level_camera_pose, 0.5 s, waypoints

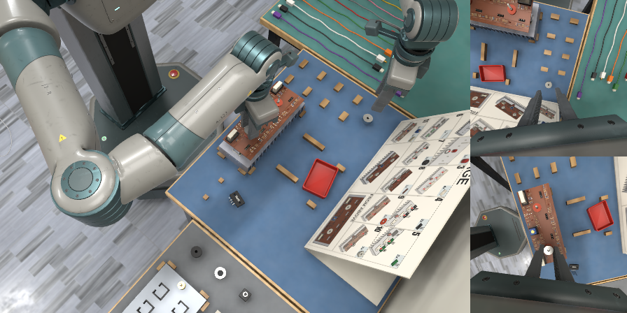R 37 823 426, 0 100 0, 45 0 -89, 23. L 339 808 495, -1 100 0, 34 0 94, 36. Base. Camera 920, 0 92 40, 100 0 0
R509706357500600500545500411023 L585702374499600500534500594036 B500500500

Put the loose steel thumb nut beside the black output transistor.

R509706357499600501554501416038 L585702374500600500534500594036
